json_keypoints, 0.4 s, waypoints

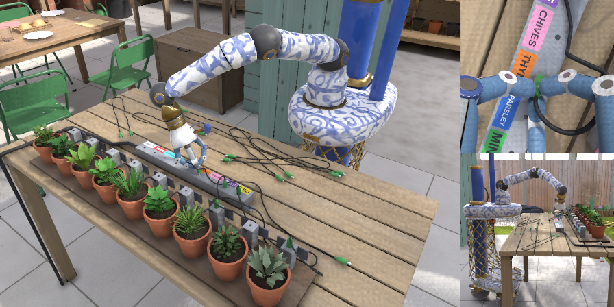R 562 -189 63, -8 40 -91, 99 -10 -13, 7, tips 0 -10 133, 11 5 134, -12 6 134. Base. Camera 1184 421 736, -64 -49 -58, -60 80 -1
{"arm": {"points": [570.8, -237.3, 172.5, 548.2, -187.6, 64.8, 575.1, -190.2, 61.4], "thumb": [0.0, -10.5, 132.9], "index": [10.5, 5.0, 133.6], "middle": [-11.6, 5.5, 133.7]}, "base": [0.0, 0.0, 0.000]}

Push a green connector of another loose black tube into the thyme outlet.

{"arm": {"points": [570.9, -237.0, 172.1, 551.8, -187.6, 63.9, 571.6, -189.6, 61.4], "thumb": [0.0, -4.4, 129.0], "index": [1.3, 0.3, 127.4], "middle": [-1.9, 1.2, 127.5]}, "base": [-0.1, 0.1, 0.000]}
